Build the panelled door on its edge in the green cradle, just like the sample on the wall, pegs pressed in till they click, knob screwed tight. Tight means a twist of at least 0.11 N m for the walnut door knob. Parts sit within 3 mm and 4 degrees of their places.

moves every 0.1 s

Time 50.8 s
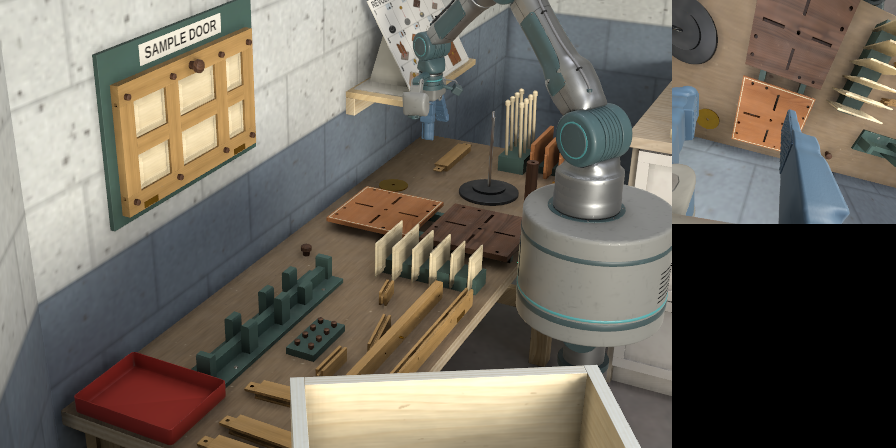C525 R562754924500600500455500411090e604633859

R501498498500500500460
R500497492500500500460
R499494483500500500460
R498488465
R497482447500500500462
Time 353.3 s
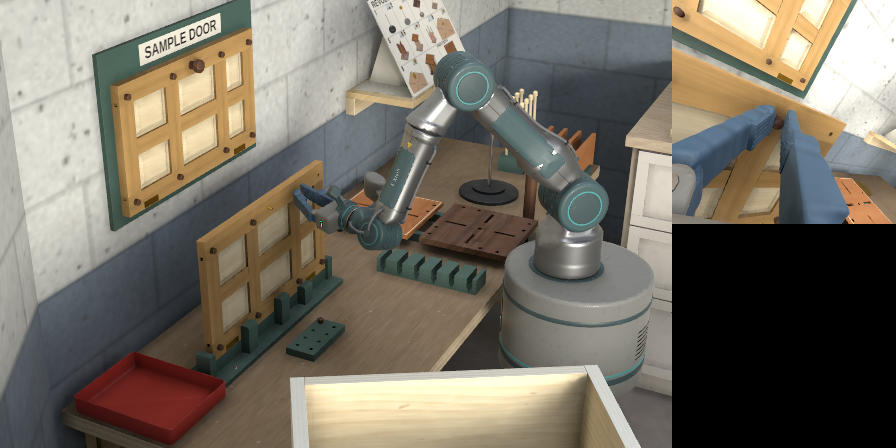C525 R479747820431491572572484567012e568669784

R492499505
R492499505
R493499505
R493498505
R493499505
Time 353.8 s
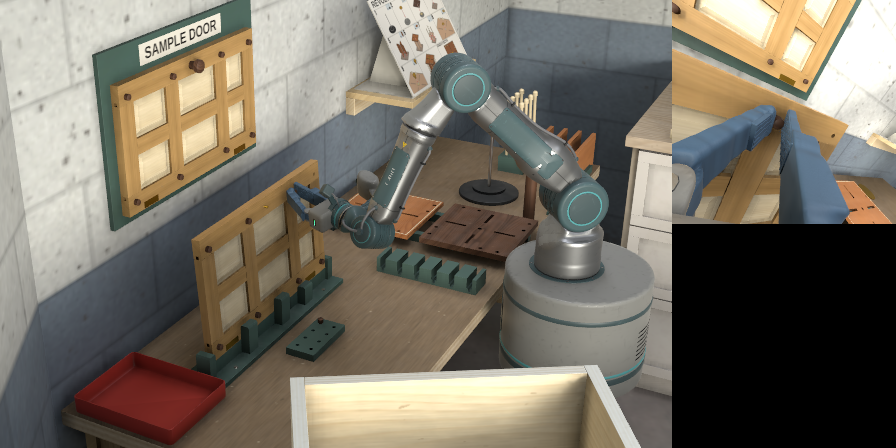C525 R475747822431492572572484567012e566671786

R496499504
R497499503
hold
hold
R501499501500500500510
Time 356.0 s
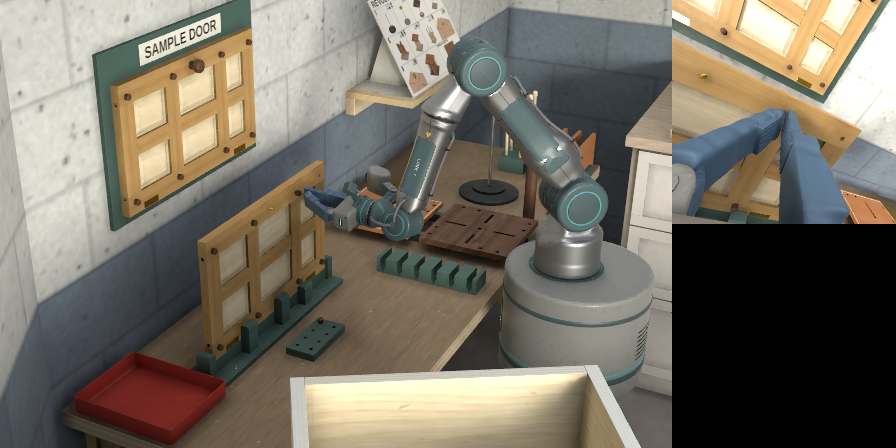C525 R482747815414498552551484584002e575663788

R495500501499493498500
R492499504500497499500
R490498505
R490498507
R490499507
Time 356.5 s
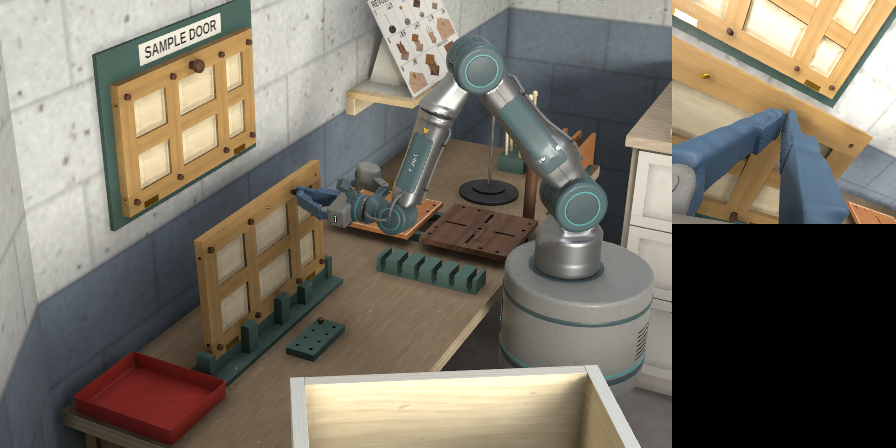C525 R476747817412499548547483586002e575663792

R492499506
R492498505
R491498506
R491499506
hold
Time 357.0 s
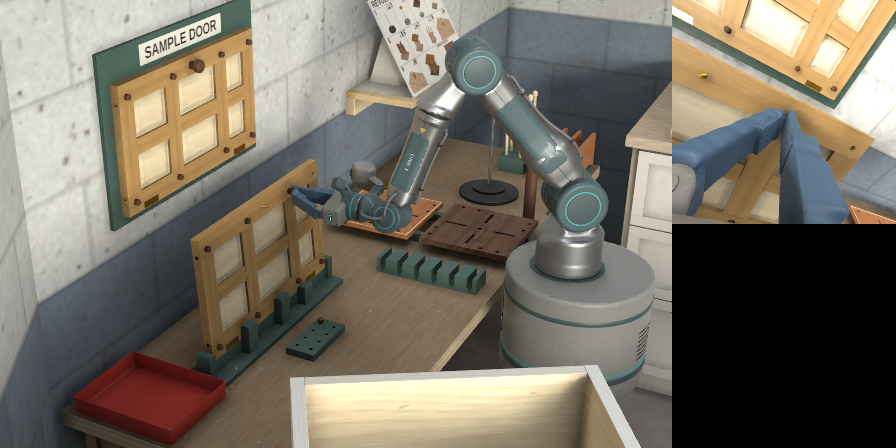C525 R474747819412499548547483586002e573664793

hold
hold
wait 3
R498499502
R502499500
R507499498
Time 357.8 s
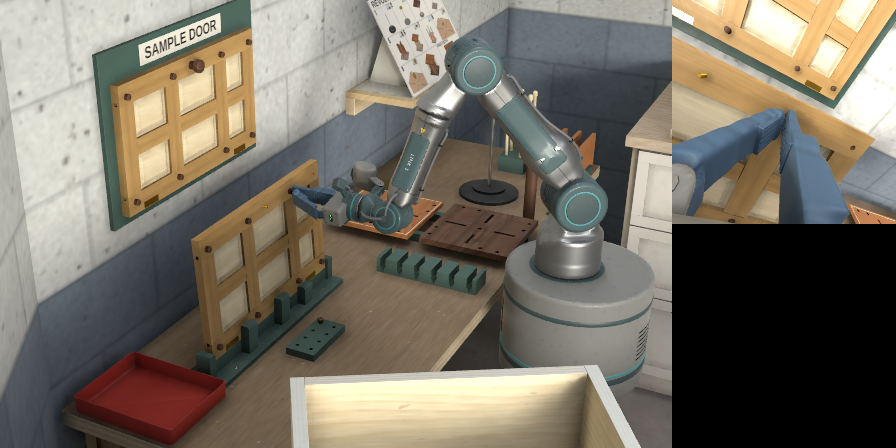C525 R475747818412499548547483586002e573663793

R512498495
R520498491
R525500487499500499519
R524511485496502492500
R519524485493505483500
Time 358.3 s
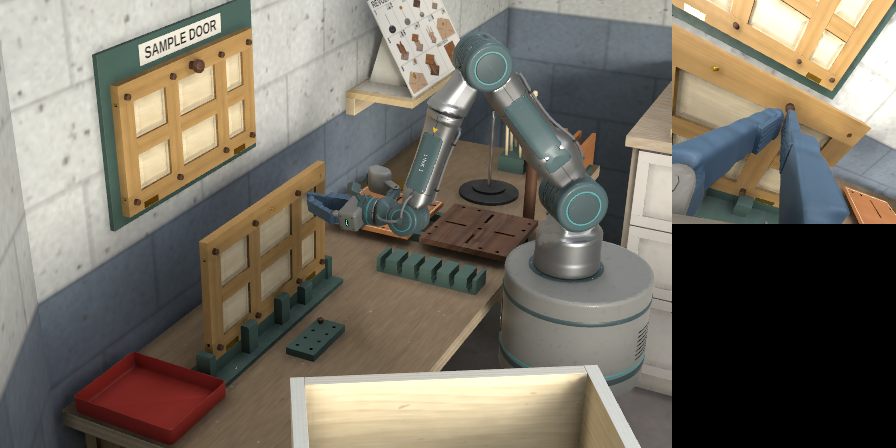C525 R484751812413508549548483586010e578660789

R512536486489508475500
R507543487487509471500
R504542488487508471500
R505537489488507473500
R505533489488506475500
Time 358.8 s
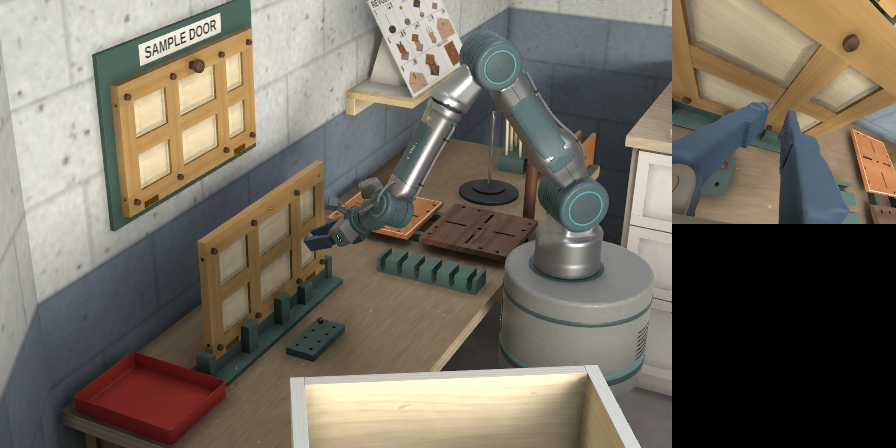C525 R487772806437556554550476583021e582659786

R505532489488506476500
R505532490489506477500
R505531490489506477500
R506531490489506477500
R507531489489506476500
